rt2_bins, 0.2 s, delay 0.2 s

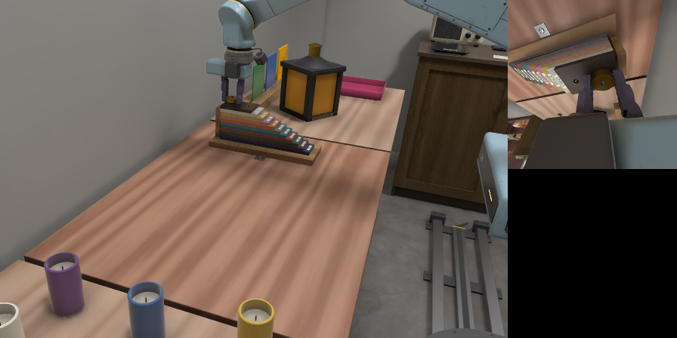R 746 -56 120, 0 1 -100, 100 -6 0, 27. Base. Camera 357 951 459, 28 -85 -44, -94 -34 5

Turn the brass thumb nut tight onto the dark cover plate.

0 131 131 128 127 129 42 194 128 128 128
